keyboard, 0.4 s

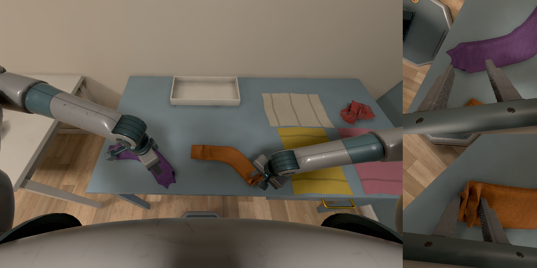R 252 749 221, -7 99 9, -63 -11 77, 35. L -190 626 239, 1 100 0, -63 0 78, 60. Base. Head 0 58. Camera 1584, 0 85 53, 100 0 0

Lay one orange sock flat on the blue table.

R> a3 w4 i1 j1 x12
